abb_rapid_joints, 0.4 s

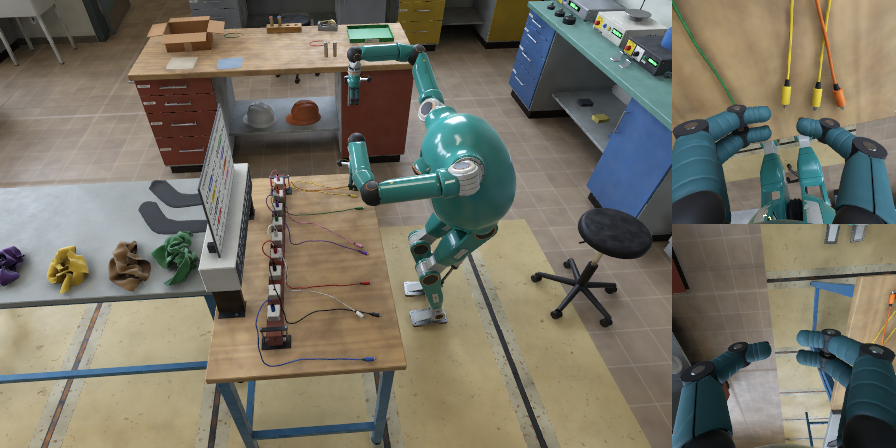R joints 64 117 -34 101 114 -93 -76, 394 -493 259, 1 0 -100, 1 100 0, 24, tips 0 -21 129, 12 20 130, -12 20 131. L joints 100 22 -66 93 78 -97 162, 423 -80 73, 0 0 -100, -30 -96 0, 24, tips 0 21 129, 12 -21 130, -12 -20 131. Torso joints 416. Base. Camera 605 1396 1300, -4 -71 -70, -100 7 -1
T_ROB_R: MoveAbsJ [64.1,116.9,-34.2,100.6,114.3,-93.4,-76.4], vmax, fine, tool0;
T_ROB_R: g_MoveTo 24.5;
T_ROB_R: Set_thumb [0.0,-21.4,129.5];
T_ROB_R: Set_index [11.5,20.3,130.2];
T_ROB_R: Set_middle [-11.5,20.1,130.5];
T_ROB_L: MoveAbsJ [99.6,21.8,-66.2,92.6,78.4,-97.1,162.4], vmax, fine, tool0;
T_ROB_L: g_MoveTo 24.3;
T_ROB_L: Set_thumb [0.0,21.1,129.2];
T_ROB_L: Set_index [11.5,-20.5,130.3];
T_ROB_L: Set_middle [-11.5,-20.2,130.8];
Set_torso [416.4];
Set_base [0.0,0.0,0.0];

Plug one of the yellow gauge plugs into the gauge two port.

T_ROB_R: g_MoveTo 24.3;
T_ROB_R: Set_thumb [0.0,-22.1,130.0];
T_ROB_R: Set_index [11.5,20.9,130.3];
T_ROB_R: Set_middle [-11.5,20.7,130.6];
T_ROB_L: MoveAbsJ [95.4,20.3,-69.4,88.6,73.7,-92.7,157.6], vmax, fine, tool0;
T_ROB_L: g_MoveTo 24.2;
T_ROB_L: Set_thumb [0.0,21.0,129.3];
T_ROB_L: Set_index [11.5,-20.4,130.4];
T_ROB_L: Set_middle [-11.5,-20.1,130.9];
